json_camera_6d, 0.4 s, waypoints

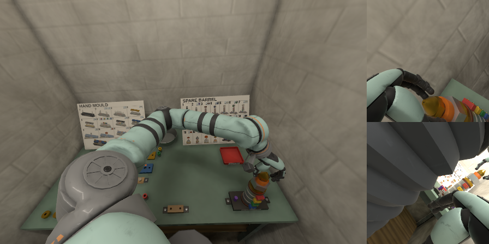R 245 553 291, 2 50 87, -21 -85 49, 81, tips 13 -10 103, 18 89 104, 3 90 105. L 270 179 418, 3 78 63, -98 -9 16, 40, tips 13 -13 105, 20 -66 106, 6 -66 106. Base. Head 45 36. Camera 637, -5 -78 -63
{"right": {"position": [0.245, 0.553, 0.291], "rotation": [-0.977, 0.197, -0.085, -0.213, -0.846, 0.489], "gripper": 0.081, "thumb": [0.013, -0.010, 0.103], "index": [0.018, 0.089, 0.104], "middle": [0.003, 0.090, 0.105]}, "left": {"position": [0.270, 0.179, 0.418], "rotation": [-0.185, 0.621, -0.762, -0.982, -0.091, 0.164], "gripper": 0.040, "thumb": [0.013, -0.013, 0.105], "index": [0.020, -0.066, 0.106], "middle": [0.006, -0.066, 0.106]}, "base": [0.000, 0.000, 0.000], "head": [0.784, 0.628]}

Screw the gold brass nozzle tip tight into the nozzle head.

{"right": {"position": [0.246, 0.553, 0.291], "rotation": [-0.977, 0.196, -0.085, -0.213, -0.846, 0.489], "gripper": 0.081, "thumb": [0.013, -0.010, 0.103], "index": [0.018, 0.089, 0.104], "middle": [0.003, 0.090, 0.105]}, "left": {"position": [0.272, 0.179, 0.418], "rotation": [0.679, 0.428, -0.596, -0.733, 0.444, -0.516], "gripper": 0.040, "thumb": [0.013, -0.013, 0.105], "index": [0.020, -0.066, 0.106], "middle": [0.006, -0.066, 0.105]}, "base": [0.000, 0.000, 0.000], "head": [0.782, 0.628]}
